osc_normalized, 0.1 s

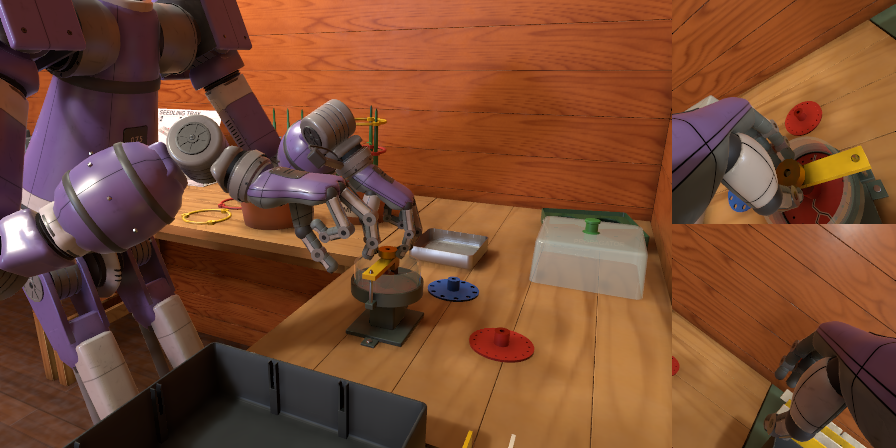R 518 -107 212, 47 9 -88, 87 15 47, 39, tips 15 20 124, 24 74 125, 6 74 126, -10 40 66. L 483 113 143, 0 1 -100, -97 -25 0, 28, tips 15 -24 124, 23 -67 126, 5 -66 125, -10 -42 57. Base. Camera 779 -631 434, -45 84 -30, 88 47 -1

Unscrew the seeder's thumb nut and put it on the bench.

[0.000, 0.000, 0.000, 0.000, 0.000, 0.000, 0.18, 0.000, 0.000, 0.000, 0.000, 0.000, 0.000, 0.000, 0.000, 0.000, 0.000, 0.000, 0.000, -0.001, 0.004, 0.002, 0.000, -0.002, -0.305, 0.20, 0.002, 0.011, 0.001, -0.001, -0.014, 0.000, 0.006, -0.019, 0.001, 0.000, 0.006, 0.025, 0.000, 0.000, 0.000]
